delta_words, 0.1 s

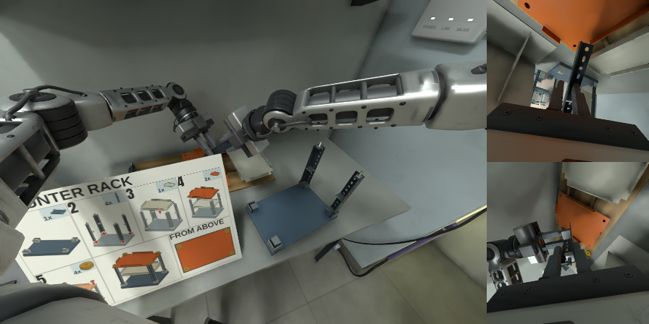R -46 291 378, -56 70 44, 56 71 -43, 23. L -102 350 414, 55 71 -44, 62 0 78, 16. Base. Camera 510, 0 69 72, 100 0 0

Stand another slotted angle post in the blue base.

R up 1 near 1 tipnear 1 cw 1 close 10 L left 11 up 10 away 6 tipaway 1 B500500500
